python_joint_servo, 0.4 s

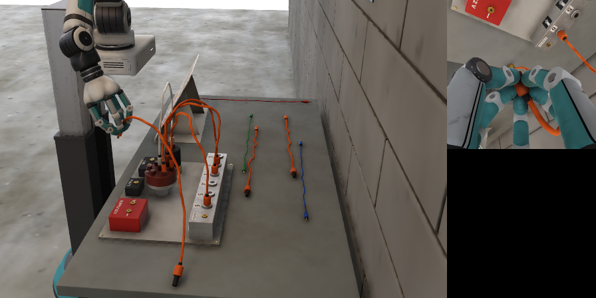R joints 83 29 107 40 39 -91, 227 -545 303, 42 -14 -90, 82 -35 44, 16, tips 0 -16 144, 12 -2 146, 9 13 143, -11 13 143, -13 -3 146. Torso joints 867. Base. Camera 631 -1770 832, -8 90 -42, 100 10 0
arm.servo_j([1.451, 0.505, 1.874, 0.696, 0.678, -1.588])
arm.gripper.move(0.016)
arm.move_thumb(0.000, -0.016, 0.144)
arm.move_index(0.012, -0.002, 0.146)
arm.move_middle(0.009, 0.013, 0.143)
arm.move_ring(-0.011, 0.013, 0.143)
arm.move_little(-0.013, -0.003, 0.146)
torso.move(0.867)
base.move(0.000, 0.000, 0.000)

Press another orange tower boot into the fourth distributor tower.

arm.servo_j([1.570, 0.582, 2.082, 1.113, 0.706, -2.325])
arm.gripper.move(0.001)
arm.move_thumb(0.000, -0.014, 0.143)
arm.move_index(-0.009, 0.007, 0.129)
arm.move_middle(-0.010, 0.000, 0.129)
arm.move_ring(0.007, -0.001, 0.130)
arm.move_little(0.010, 0.009, 0.127)
